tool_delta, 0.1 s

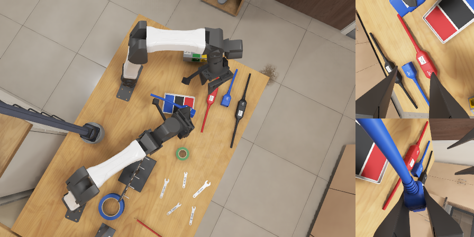R 39 917 170, 72 53 45, 35 -84 42, 27. L 120 879 258, 17 91 -39, -40 42 81, 56. Camera 1916, 0 99 14, 100 0 0

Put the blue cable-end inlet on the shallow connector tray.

R500500500500500500490 L467503535486498471500
